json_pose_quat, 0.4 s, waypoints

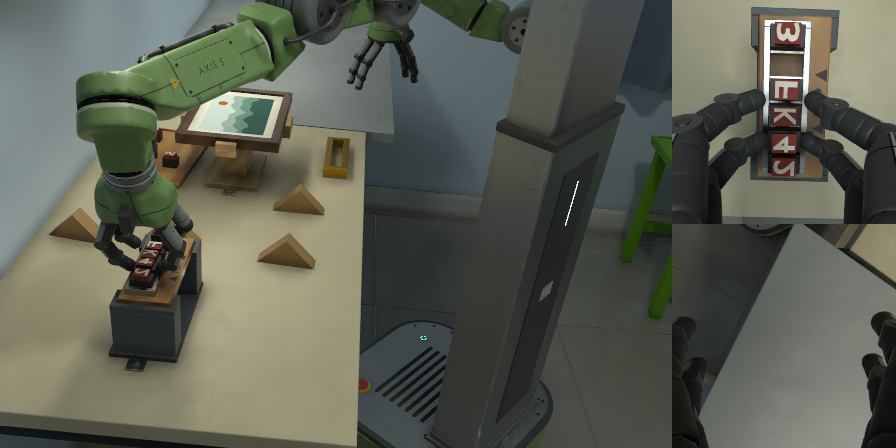R 364 -110 97, 0 -1 -100, 34 94 -1, 126, tips 18 -74 147, 18 74 147, -18 74 147, -18 -74 147. L 90 735 123, 22 -26 -94, -77 -64 0, 28, tips 18 22 147, 18 -22 147, -18 -20 146, -18 21 146. Base. Camera -592 1201 672, 54 -67 -52, -74 -66 9
{"right": {"position": [0.364, -0.110, 0.097], "rotation": [0.000, -0.171, -0.985, 0.003], "gripper": 0.126, "thumb": [0.018, -0.074, 0.147], "index": [0.018, 0.074, 0.147], "middle": [-0.018, 0.074, 0.147], "ring": [-0.018, -0.074, 0.147]}, "left": {"position": [0.090, 0.735, 0.123], "rotation": [0.074, 0.890, -0.420, 0.158], "gripper": 0.028, "thumb": [0.018, 0.022, 0.147], "index": [0.018, -0.022, 0.147], "middle": [-0.018, -0.020, 0.146], "ring": [-0.018, 0.021, 0.146]}, "base": [0.000, 0.000, 0.000]}

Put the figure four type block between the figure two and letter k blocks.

{"right": {"rotation": [0.001, -0.171, -0.985, 0.003]}, "left": {"position": [0.089, 0.735, 0.123], "gripper": 0.041, "thumb": [0.018, 0.029, 0.147], "index": [0.018, -0.028, 0.147], "middle": [-0.018, -0.028, 0.147], "ring": [-0.018, 0.028, 0.147]}}
